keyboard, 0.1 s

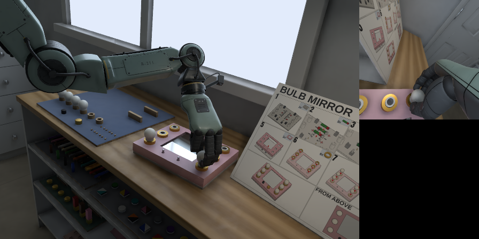R 103 420 678, 1 100 1, 32 0 -95, 27, tips 19 32 149, 31 77 150, 8 78 150, -13 52 67. Base. Camera 498, 4 43 90, 100 -9 0

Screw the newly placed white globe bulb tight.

> f1 thumb 0 -1 0 index 0 1 0 middle 0 1 0
